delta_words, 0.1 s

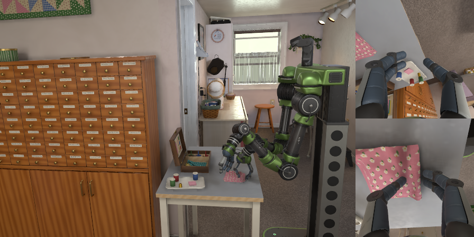R 373 777 1681, -2 100 0, 97 2 -23, 34, tips 0 -26 145, 12 25 147, -12 25 147. L 224 644 1482, -25 97 4, -62 -13 -77, 35, tips 0 27 145, 12 -25 146, -12 -25 147. Base. Camera 1595, -1 23 97, 100 4 0

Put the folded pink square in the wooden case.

R down 1 tipaway 0 close 9t500505500i500495500m500495500 L right 0 tipaway 0 open 1t500500500i500500500m500500500 B500500500
